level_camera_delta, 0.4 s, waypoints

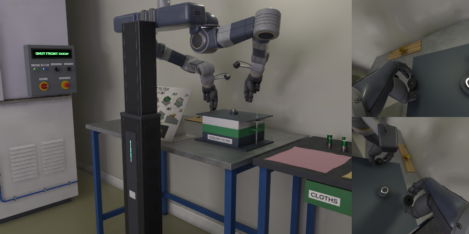R 362 192 1592, 0 100 0, -2 0 100, 23, tips 15 26 124, 24 64 126, 6 64 125, -10 43 56, -22 42 51. L 192 248 1695, 0 100 0, -29 0 -96, 45, tips 15 -17 125, 24 -77 125, 6 -77 125, -10 -40 66, -21 -39 60. Base. Camera 1270, 0 17 99, 100 1 0

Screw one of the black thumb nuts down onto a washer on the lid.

R501500500500500500485t502516496i498489497m500497499r500499501l501500501 L501500500500500500489t500493500i500505500m500507500r500500500l500500500 B500500500
